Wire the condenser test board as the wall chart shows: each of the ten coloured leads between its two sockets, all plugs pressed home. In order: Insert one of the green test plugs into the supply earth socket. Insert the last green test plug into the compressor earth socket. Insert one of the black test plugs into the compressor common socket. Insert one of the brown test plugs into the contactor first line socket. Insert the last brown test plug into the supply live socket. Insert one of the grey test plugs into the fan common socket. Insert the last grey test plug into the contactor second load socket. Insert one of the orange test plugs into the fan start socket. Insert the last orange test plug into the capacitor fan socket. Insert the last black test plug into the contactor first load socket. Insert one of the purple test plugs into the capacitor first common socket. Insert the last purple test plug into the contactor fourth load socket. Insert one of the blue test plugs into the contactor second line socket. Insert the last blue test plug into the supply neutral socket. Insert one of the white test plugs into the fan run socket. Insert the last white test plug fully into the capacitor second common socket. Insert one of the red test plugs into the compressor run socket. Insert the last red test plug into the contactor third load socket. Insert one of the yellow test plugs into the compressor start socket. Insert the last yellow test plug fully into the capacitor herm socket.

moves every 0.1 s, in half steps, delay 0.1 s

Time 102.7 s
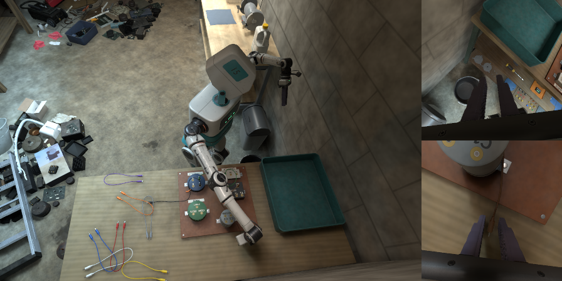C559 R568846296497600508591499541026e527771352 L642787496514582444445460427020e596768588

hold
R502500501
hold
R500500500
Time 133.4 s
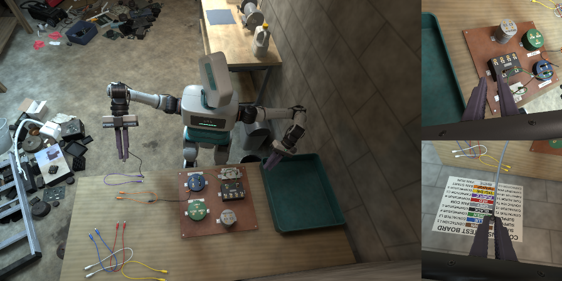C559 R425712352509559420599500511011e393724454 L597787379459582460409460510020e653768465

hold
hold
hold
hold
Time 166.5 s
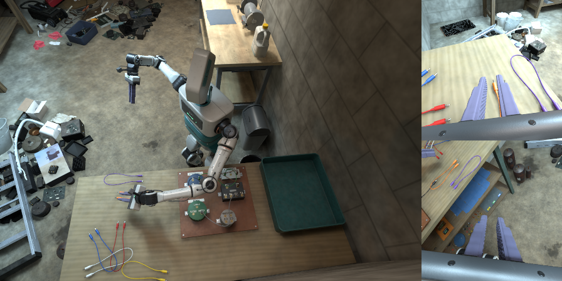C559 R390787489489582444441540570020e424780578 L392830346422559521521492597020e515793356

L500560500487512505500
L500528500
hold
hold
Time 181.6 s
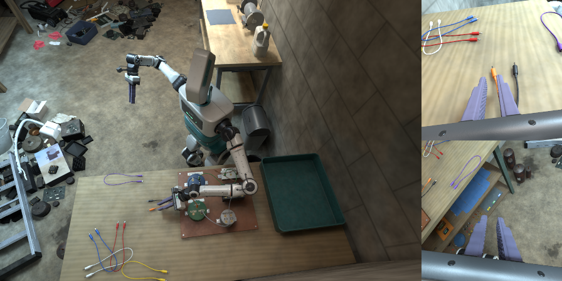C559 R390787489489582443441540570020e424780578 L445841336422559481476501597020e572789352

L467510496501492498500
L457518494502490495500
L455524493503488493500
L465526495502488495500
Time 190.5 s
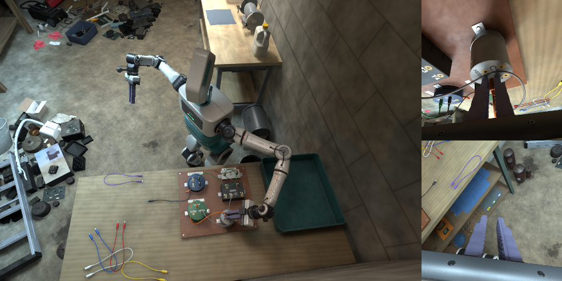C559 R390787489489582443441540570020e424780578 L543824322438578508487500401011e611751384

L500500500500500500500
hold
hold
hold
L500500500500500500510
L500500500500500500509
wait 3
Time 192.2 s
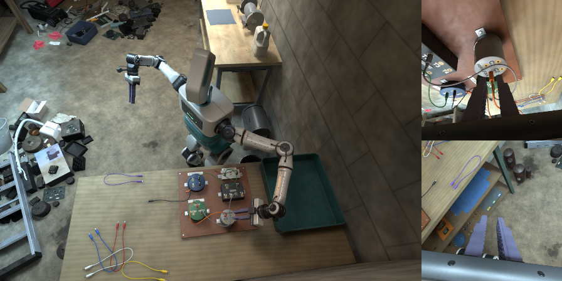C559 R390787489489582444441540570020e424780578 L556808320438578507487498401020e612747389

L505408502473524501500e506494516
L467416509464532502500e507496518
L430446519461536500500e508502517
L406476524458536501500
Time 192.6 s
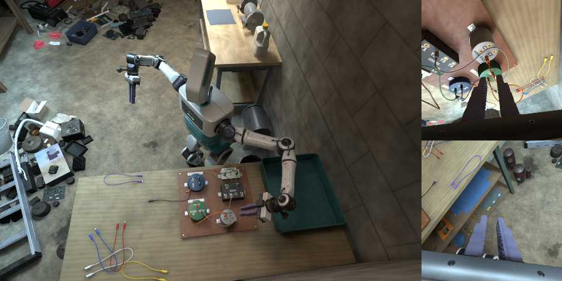C559 R390787489489582444441540570020e424780578 L557790320439579502471480407020e613746392

L396492526458536501500
L394498527460536502500
L392500526459536504500
L392500526459536504500e496520479
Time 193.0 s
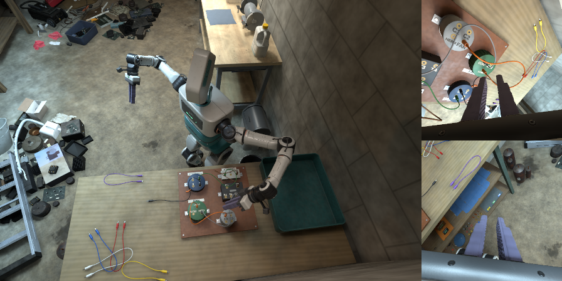C559 R390787489489582444441540570020e424780578 L532787327438578493445451433020e614748392

L394500527459536504500e492520470
L394500527457536503500e486518463
L391500528458536501500
L391500528458536501500
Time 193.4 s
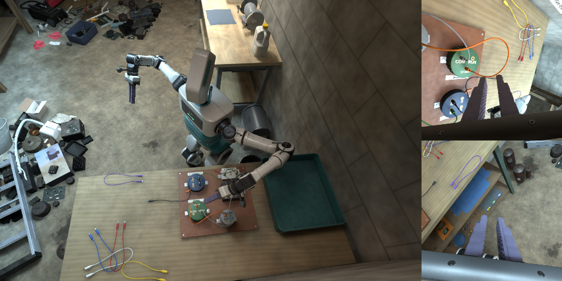C559 R390787489489582444441540570020e424780578 L508787333435575486431434470020e611752383

L394502527459536504500
L394502527459536504500
L391500528458536501500
L391500528458536501500
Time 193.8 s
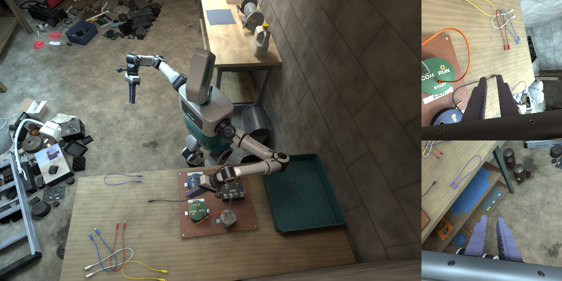C559 R390787489489582444441540570020e424780578 L484787339430569482429431513020e600759367

L392502526457536503500
L394502527457536503500
L394506527458536501500e399564446
L399518525458536501500e409550464
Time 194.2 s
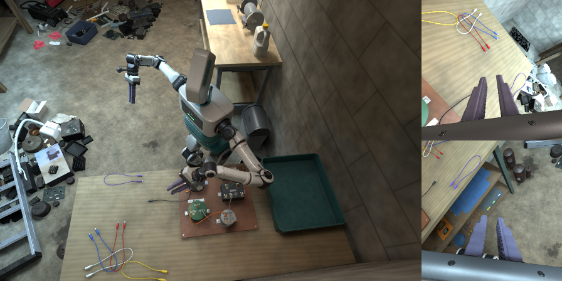C559 R390787489489582444441540570020e424780578 L463788344425563481437440549020e583773355

L419546521457536503500
L443576514460536502500
L473596506460536502500
L493606501460534502500
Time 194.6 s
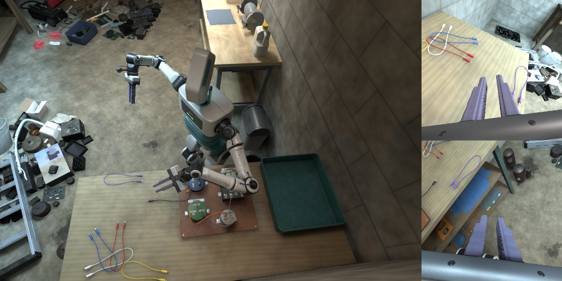C559 R390787489489582444441540570020e424780578 L443800349419556484459464584020e571784351

L503610499460534502500
L503610499460534502500
L503610499467530501500
L503604499476522500500
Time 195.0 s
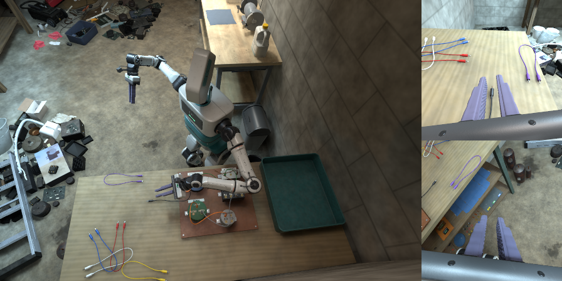C559 R390787489489582443441540570020e424780578 L443821349415551489481489597020e576787353

L503588499487510501500e498522505
L503566499
L500534500
L500510500501500498500
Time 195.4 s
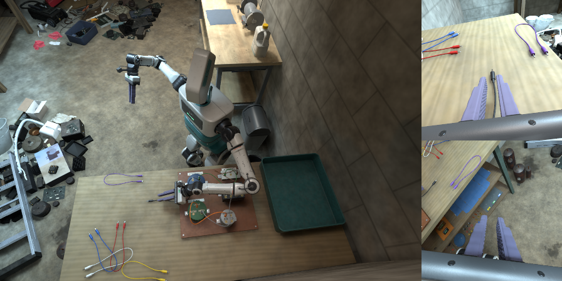C559 R390787489489582444441540570020e424780578 L443841349414550492491500600020e575792355

hold
hold
L483504499500500500506
L464508497501500498500
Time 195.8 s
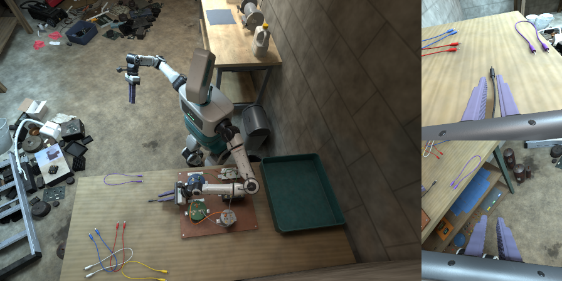C559 R390787489489582443441540570020e424780578 L443842349414551492491500600020e574794355

L451514496
L448520494499500497500
L456526496499500497500
L470526498501500498500
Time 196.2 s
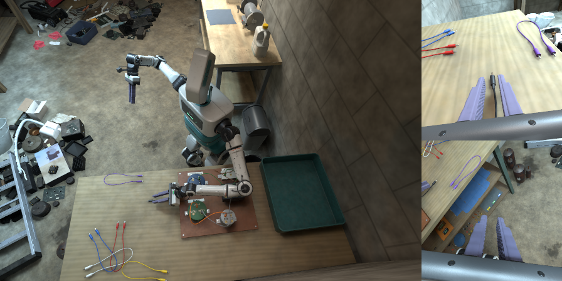C559 R390787489489582444441540570020e424780578 L434845348415552492491500600026e565799354

L487522499
L496512500
L500506500
L500502500
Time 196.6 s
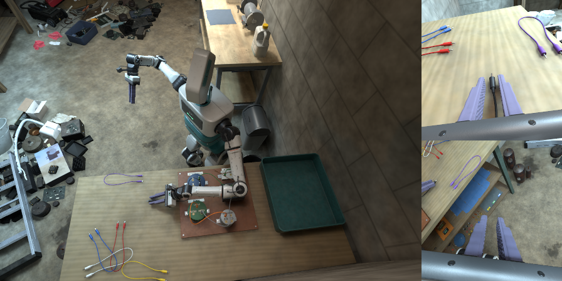C559 R390787489489582444441540570020e424780578 L429850348415552493491500600026e561802354

hold
hold
L500500500500500500474
hold
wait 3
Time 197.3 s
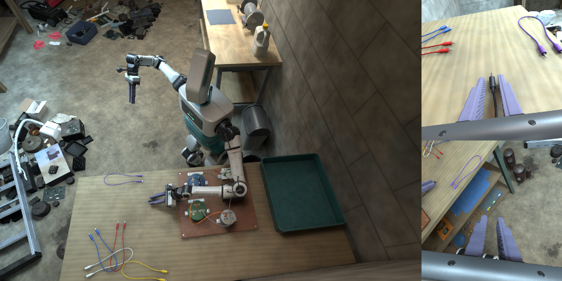C559 R390787489489582444441540570020e424780578 L429850348415552493491500600020e561802354

hold
L500486500
L500464500
L500438500
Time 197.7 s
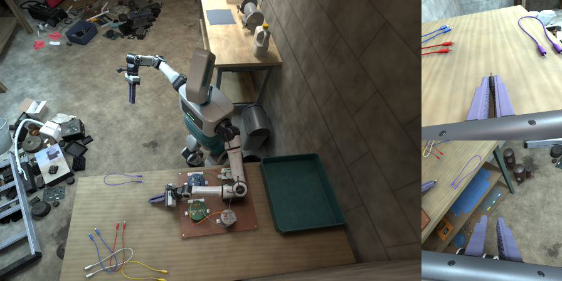C559 R390787489489582444441540570020e424780578 L429848348415552493491500600011e561801354

L500418500
L500410500e501460483
L500406500e498458484
L498406499
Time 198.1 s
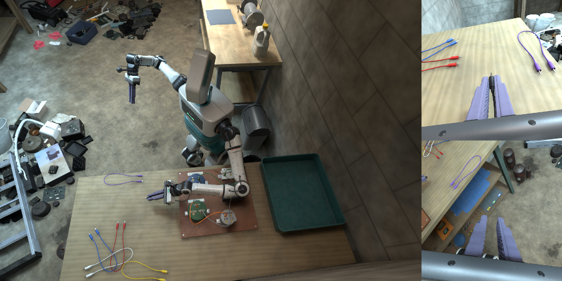C559 R390788489489582444441540570020e424780578 L429832348415552492491500600011e562795351

L498406499
L499408502
L500406500
L500406500
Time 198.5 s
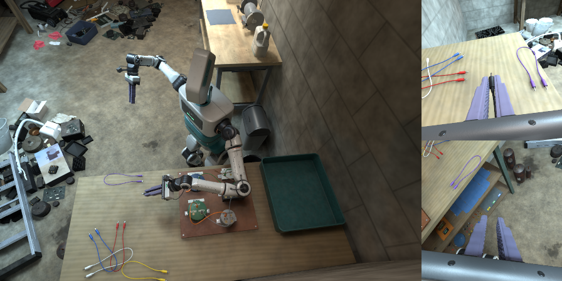C559 R390787489489582444441540570020e424780578 L429811348415552492491500600011e561788349

L499406502
L498416499
L498432499
L500454500
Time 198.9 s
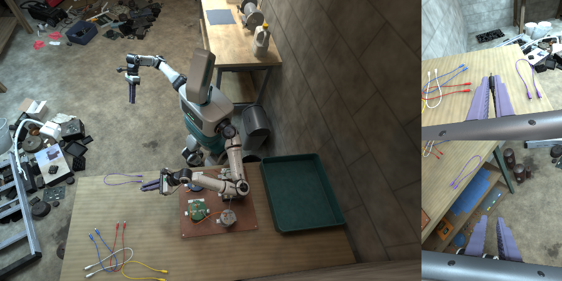C559 R390787489489582444441540570020e424780578 L429791348415553493491500600011e557782347

L500480500
hold
hold
hold
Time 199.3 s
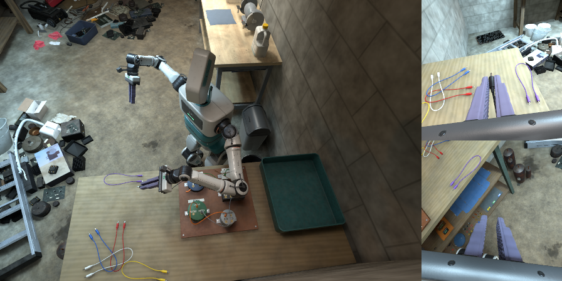C559 R390787489489582444441540570020e424780578 L429785348415553493491500600011e555780346

B500500503
B500500511
B500500523
R501500498 L501500498 B500500534
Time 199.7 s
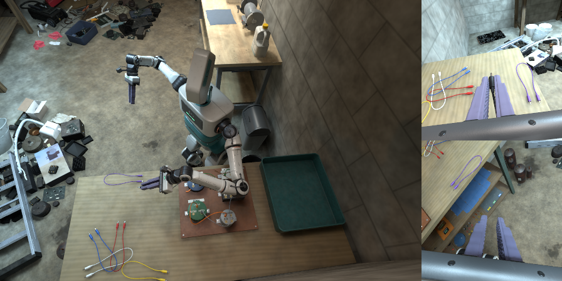C559 R390787487490582443440540569020e423780576 L431785347415552491490500599011e557781347

B500500544
R501500498 L503500499 B500500553
L503500499 B500500561
R501500498 B500500567
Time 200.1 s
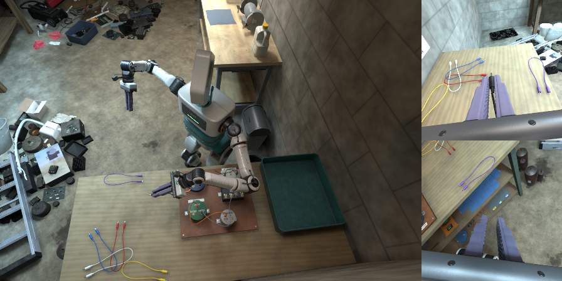C559 R390788470497582443432540561020e411780563 L449785336417552480477500597011e574780353

B500500571
B500500574
L502500501 B500500576
B500500576
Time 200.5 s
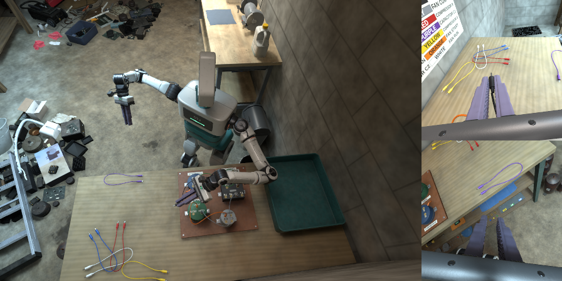C559 R395788442510582443420540544020e394780538 L482785325423552463456500590011e599780369

L500500500 B500500574
L498500499501498498500 B500500570
B500500564
L499500502500500500500 B500500558
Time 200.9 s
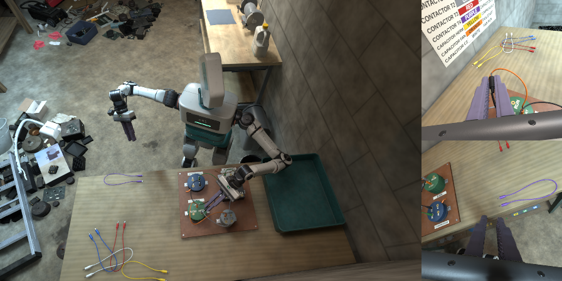C559 R406788415523582447412540525020e383780508 L518785321434553446436500577011e622780390

L500500500e504492502 B500500550
B500500540
L498498499 B500500529
R497500501 B500500519
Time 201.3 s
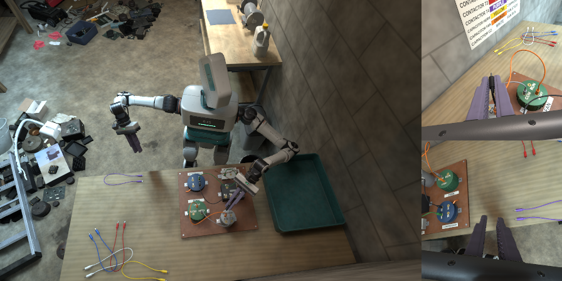C559 R417788398531582452409540511020e380780487 L542785323444553436425500566011e635779408

L497500501 B500500508
R497500501 L497500501
hold
L498500499
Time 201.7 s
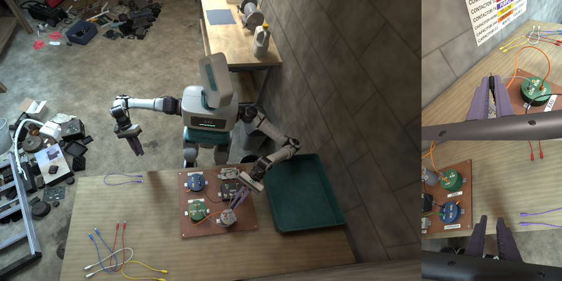C559 R419788395532582452409540507020e380780482 L547785324446553434423500564011e637779412

hold
hold
hold
L510500513511492509500
L521498527524482520500
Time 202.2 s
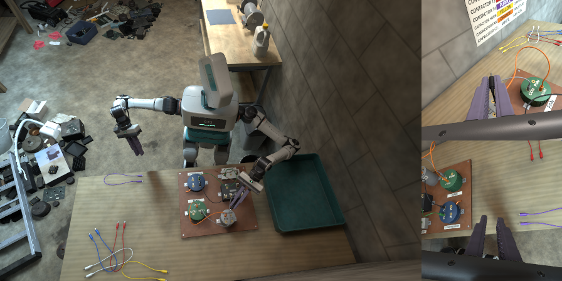C559 R419788395532582452409540507020e380780482 L547785324446553434423500564011e636779412

L526498531536474527500
L527502534543470530500
L527502534545466531500
L528502535545464531500
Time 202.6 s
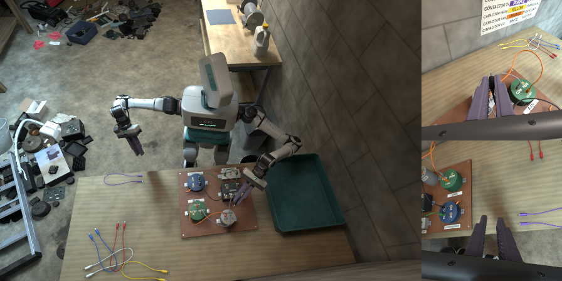C559 R419788395532582452409540507020e380780482 L553785331447560439415466540011e640777416

L529502537545462531500
L529504537544460528500
L529504539542458528500
L530504540542458528500
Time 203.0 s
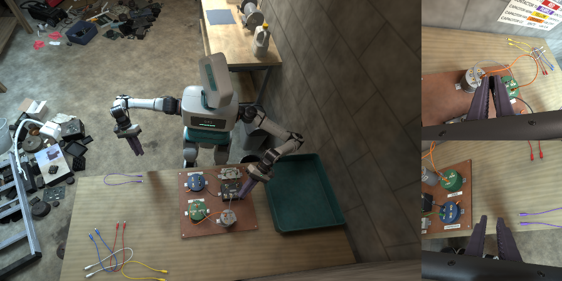C559 R419788395532582452409540507020e380780482 L559785340450567445421439498011e643775421

L534506541543458526500
L534510541544456524500
L532518541543456521500
L530526540544456520500
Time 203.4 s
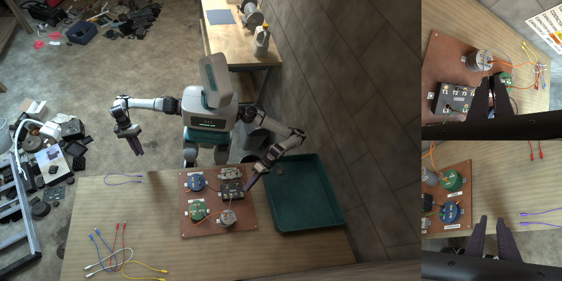C559 R419788395532582452409540507020e380780482 L567787349454574452442433453011e646773427

L526542531544458520500
L517556521542458519500
L510562511543460517500
L504564506545462516500
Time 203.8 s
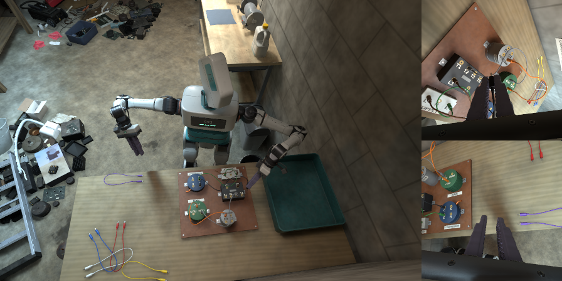C559 R419788395532582452409540507020e380780482 L571795355456581461469446422011e648773430

L501564503545466516500
L500564500544468513500
L500562500543472512500
L500562500541476512500e490512483
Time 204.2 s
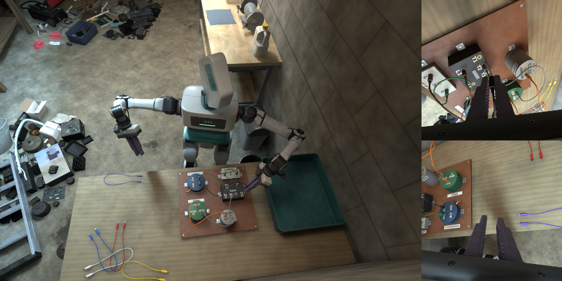C559 R419787395532582452409540507020e380780482 L572811356453587481501480402011e645778425

L500558500529484509500e492512488
L500550500517492506500e495516496
L500536500508496501500e498510499
L501522498
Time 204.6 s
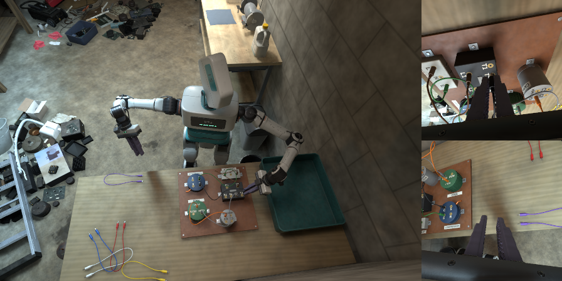C559 R419787395532582452409540507020e380780482 L572824356449586494512500401011e644780423

hold
L500502500
hold
hold
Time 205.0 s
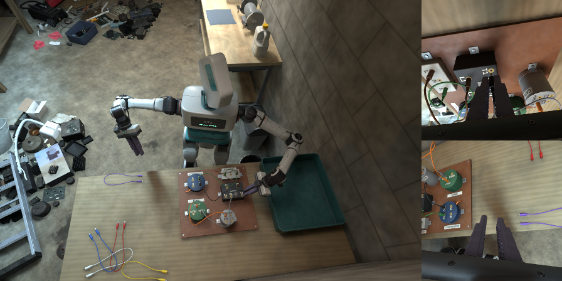C559 R419787395532582452409540507020e380781482 L572825355450586494513500401011e644780423

L500502500
L498504499499500502500
L496506498
L496508500
L497508501
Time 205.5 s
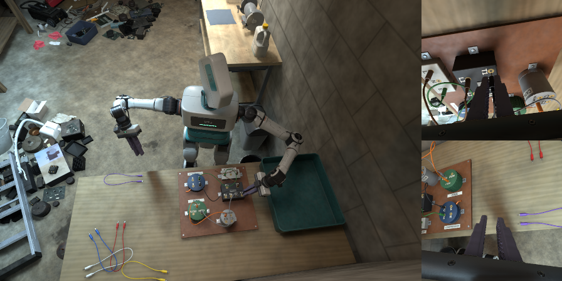C559 R419787395532582452409540507020e380781482 L571827355449586493513500401011e644781423

L498506499
L500506500
L500510500
L500510500
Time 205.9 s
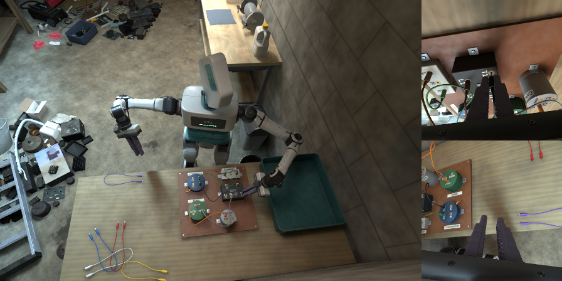C559 R419788395532582452409540507020e380781482 L571828355449586493513500401011e644781424

L500510500
L502514501
L502516501
L504518500
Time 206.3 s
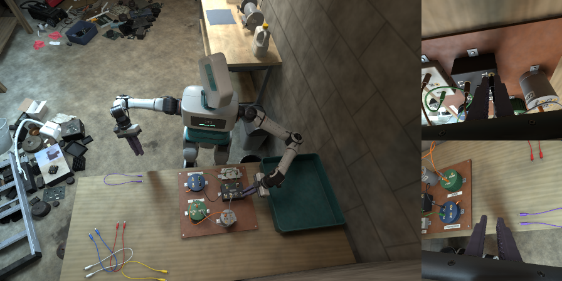C559 R419787395532582452409540507020e380781482 L571830355449586493513499401011e644782424

L504516500
L506520501
L506524501
L506528501
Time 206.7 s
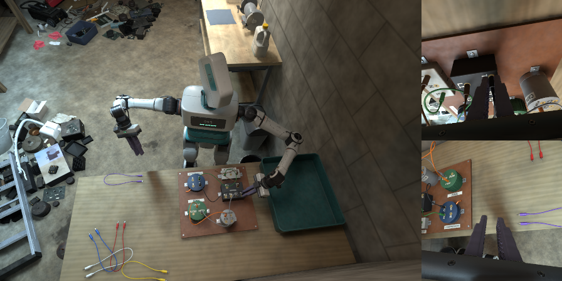C559 R419787395532582452409540507020e380781482 L571831355448585493512499401011e644782424

L508526501
L508528501
L510534502
L510538502
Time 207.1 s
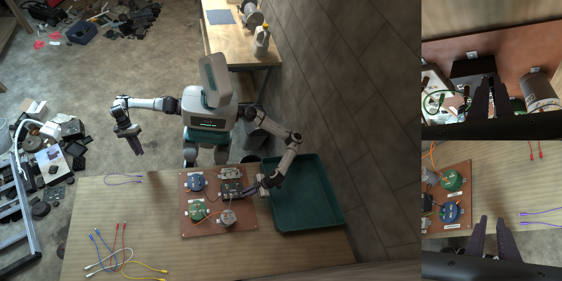C559 R419787396533582452409541507020e380781482 L571832355447584492512498401011e644782425

L512542503
L512544503
L502502496500500500500
hold
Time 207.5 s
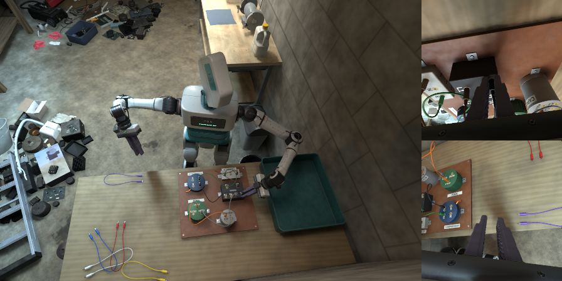C559 R419788396533582452409541507020e380781482 L571833355446584492513499401011e645782426

hold
hold
hold
hold
L500496496500498500510
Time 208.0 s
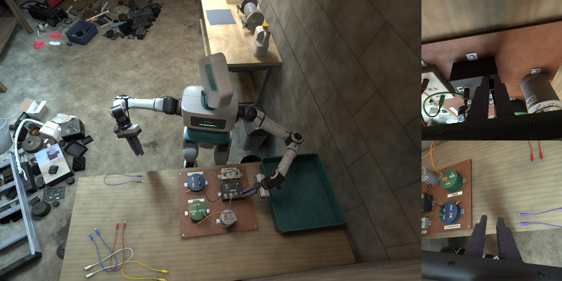C559 R419787395532582452409540507020e380781482 L571833355446584493512499401011e644783425

L500496496500498500509
L500496496497500501500
hold
hold
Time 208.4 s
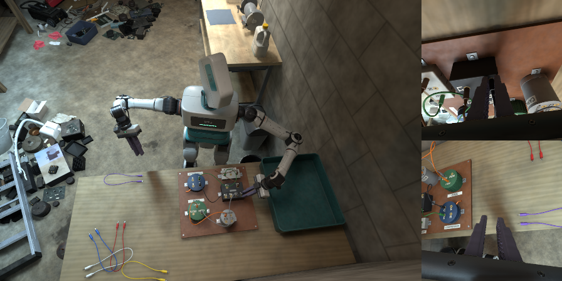C559 R419787395532582452409540507020e380781482 L571833355446584493512499401019e644783425

hold
L508490501
L520468504
L534446507
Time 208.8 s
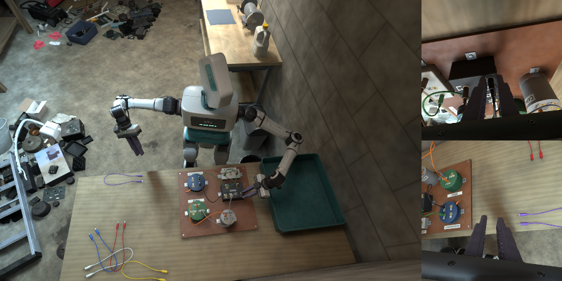C559 R419788395532582452409540507020e380781482 L572832355446584492512499401020e645782426

L547428508
L553416508
L553414515496500498500
L547416523491500496500
